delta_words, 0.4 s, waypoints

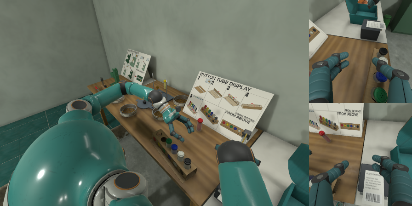R 260 455 306, 44 74 51, 76 -1 -65, 55, tips 0 -37 145, 12 36 147, -12 36 147. L 119 517 475, 59 59 -55, -68 0 -73, 56, tips 0 37 146, 12 -36 147, -12 -36 147. Base. Camera 646, -4 57 82, 100 6 0

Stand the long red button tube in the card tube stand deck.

R right 0 open 1t500500500i500500500m500500500 L right 82 away 133 tipaway 4 ccw 28 tipleft 6 open 1t500500500i500500500m500499500 B500500500
